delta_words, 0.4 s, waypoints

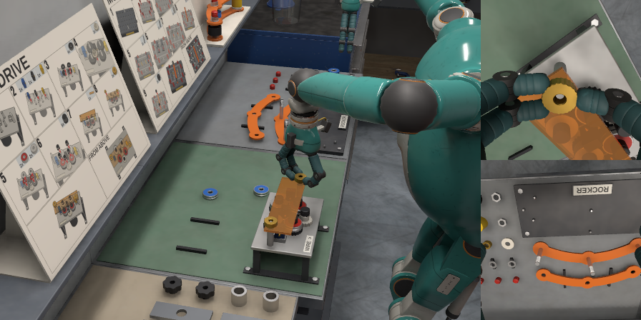R 313 666 1794, 0 100 0, -22 0 -98, 126, tips 0 -75 146, 12 74 147, -12 74 147. L 136 790 1221, 0 100 0, 62 0 -79, 18, tips 0 19 129, 12 -16 130, -12 -16 130. Base. Camera 919, 0 52 86, 100 0 0

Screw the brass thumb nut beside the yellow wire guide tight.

R right 0 L down 1 ccw 29 open 6t500504500i500496500m500496500 B500500500
